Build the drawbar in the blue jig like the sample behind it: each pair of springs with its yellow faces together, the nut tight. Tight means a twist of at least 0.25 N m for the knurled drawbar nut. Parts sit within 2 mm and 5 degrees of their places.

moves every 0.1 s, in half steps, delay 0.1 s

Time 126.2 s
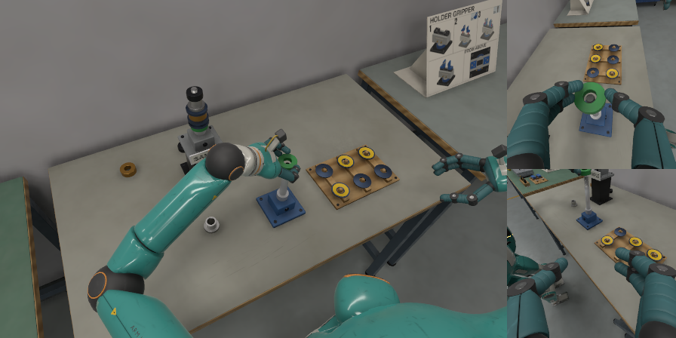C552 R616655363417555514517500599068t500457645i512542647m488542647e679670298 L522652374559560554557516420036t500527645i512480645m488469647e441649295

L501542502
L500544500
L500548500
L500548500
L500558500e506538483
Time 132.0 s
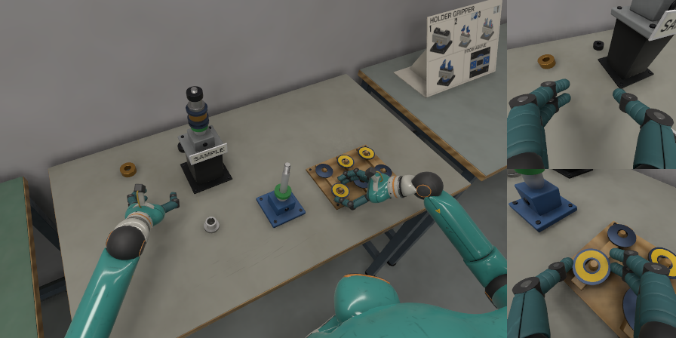C552 R569698387428560535534486593050t500466645i512532647m488534647e653689309 L437685368499554584600500501061t500540646i512461647m488462647e428666246

Rt500504499i500500499m500496499
Rt500507498i500499499m500493498
hold
R500498500t500509498i500495499m500490498
R500484500t500508499
R498464500e497494514
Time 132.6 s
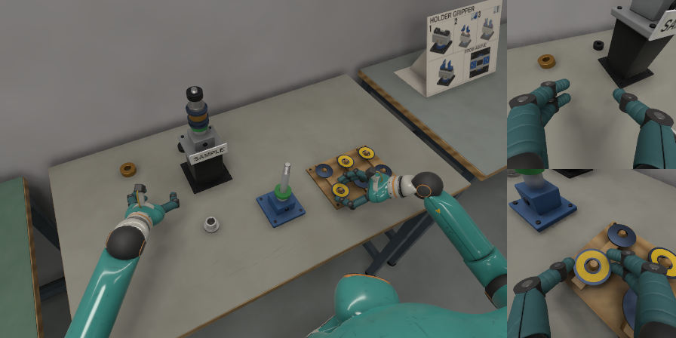C552 R569698387428560535534486593047t500467645i512528646m488535647e653689309 L437685368499554584600500501061t500540646i512461647m488462647e428666246

R484442496m500489498e489488528
R467426492500498500500e484482541
R451416488e475476554
R440414484500496500500e463472561
R435410480500494500500e456468566
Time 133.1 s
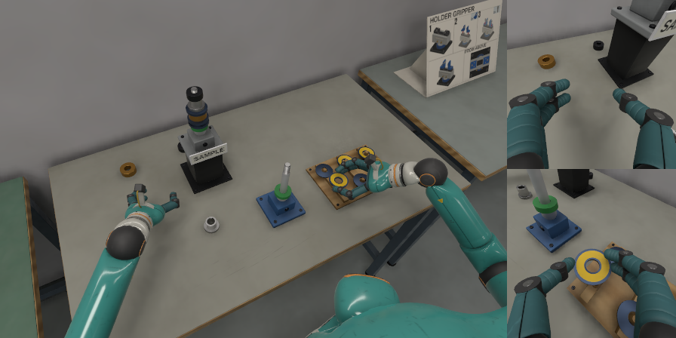C552 R563681386428560535534486593045t500468645i512525645m488535647e649685318 L437685368499554584600500501061t500540646i512461647m488462647e427666246

R435410480e449462566
R436412483500496500500e445458565 L500500500
R436412483500496500500e440452564
R433420480500496500500e437452557
R431430479500496500500e435454548
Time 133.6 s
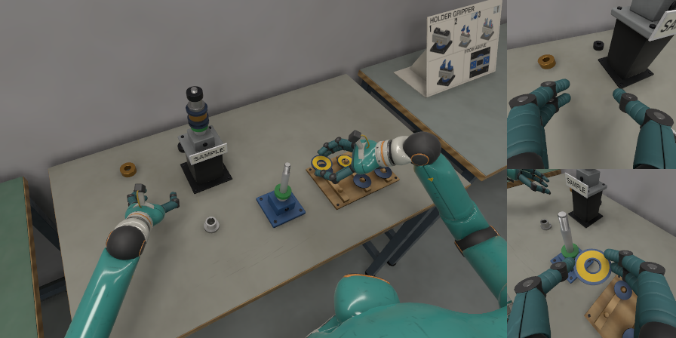C552 R545657380427560532530486594045t500468645i512525645m488535647e635674336 L438685368499554584600500501061t500540646i512461647m488462647e428666246

R429462479e437472532
R430490481e445490516
R442506484
R460506488
R479506493
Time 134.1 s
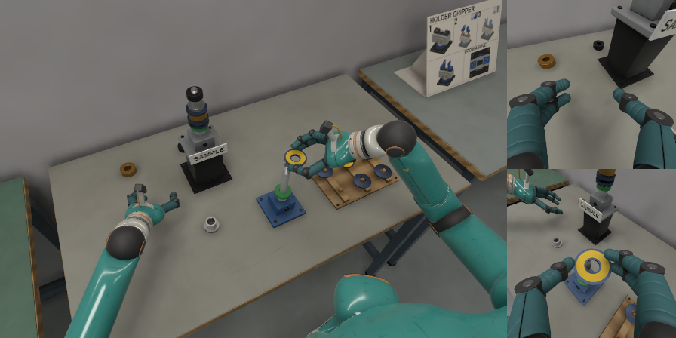C552 R526648375427560531528486595045t500468645i512525645m488535647e620668344 L437685368499554584600500501061t500540646i512461647m488462647e427666246

hold
hold
hold
R499510504
R499524506
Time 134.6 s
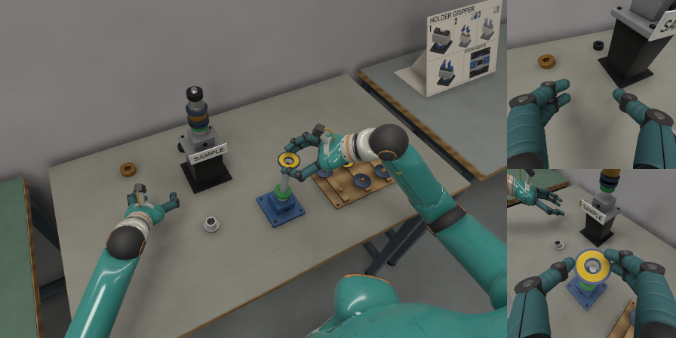C552 R524649374426560531528486595045t500468645i512525645m488535647e618668344 L437685368499554584600500501061t500540646i512461647m488462647e427666246

R499538504
R500548500
R500548500e510532476
R502546500e508532475
R500554498
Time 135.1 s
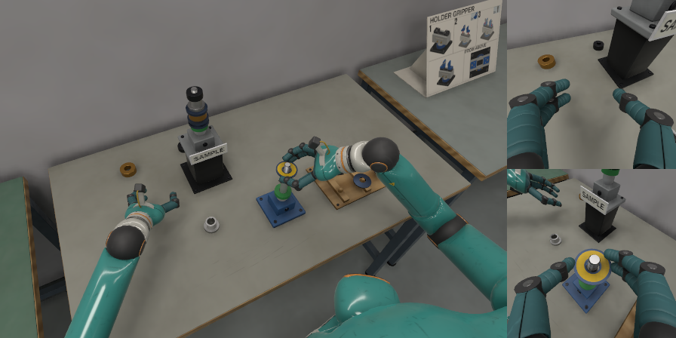C552 R524660375426560531528486595045t500468645i512525645m488535647e620674340 L437685368499554584600500501061t500540646i512461647m488462647e428666246

R500566500
R500568500
R502566500
R500552498e508526473
R500534500t500506499m500492499e502518482
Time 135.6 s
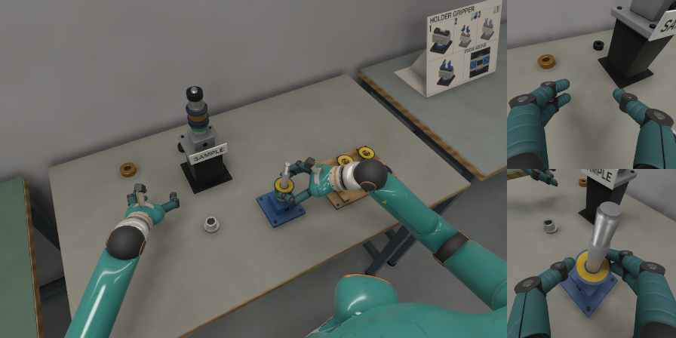C552 R524678375426560531528486595045t500468645i512525645m488535647e625682332 L437685368499554584600500501061t500540646i512461647m488462647e428666246

R500518500t500502500m500497500
Rt500499500i500501500m500501500
Rt500498500i500502500m500502500
Rt500497500i500504500m500503500
Rt500496500i500505500m500504500
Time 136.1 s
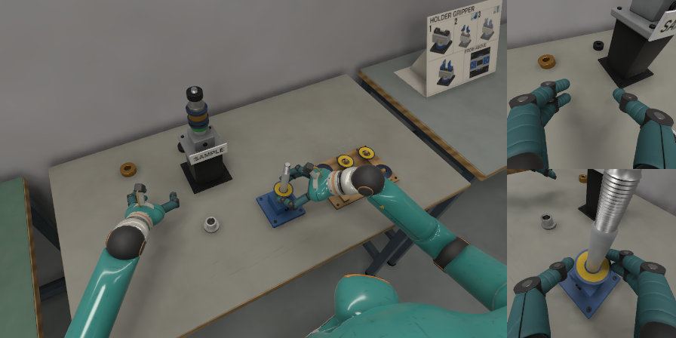C552 R524681375426560531528486595048t500466645i512526645m488537647e625685330 L437685368499554584600500501061t500540646i512461647m488462647e427666246

Rt500494500i500511501m500506500
Ri500511501m500503500
Rt500496500m500500499
Rm500499500
hold
